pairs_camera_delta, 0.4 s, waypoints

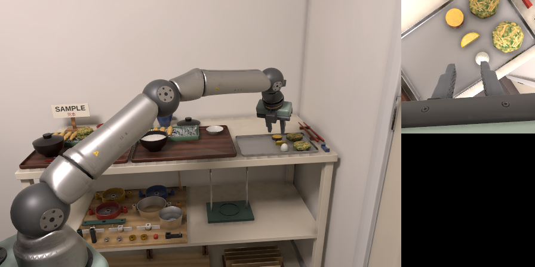R 270 -15 1159, 24 67 71, 89 13 -43, 36. Base. Camera 1333, -4 -93 -37

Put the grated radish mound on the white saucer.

position x=+20 y=+4 z=-17 rotation rx=+0.4 ry=+0.6 rz=-0.1 | base forward=+0 left=+0 turn_left=+0.0
